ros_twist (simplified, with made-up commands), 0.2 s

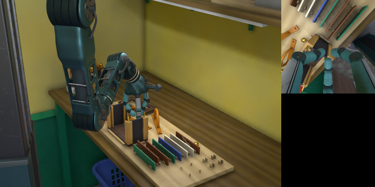R 303 294 174, 4 0 -100, -89 -46 -4, 16, tips 0 -17 152, 14 8 152, -14 8 152. Base. Camera 69 -985 813, 18 90 -39, 98 -19 -1

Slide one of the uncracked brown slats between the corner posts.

twist: {linear: {x: 0.052, y: -0.175, z: -0.145}, angular: {x: 0.07, y: -0.06, z: -0.29}}
gripper: {position: 0.016}
thumb: {thumb_x: 0.000, thumb_y: 0.000, thumb_z: 0.000}
index: {index_x: 0.000, index_y: 0.000, index_z: 0.000}
middle: {middle_x: 0.000, middle_y: 0.000, middle_z: 0.000}
cmd_vel: {linear: {x: 0.000, y: 0.000}, angular: {z: 0.00}}
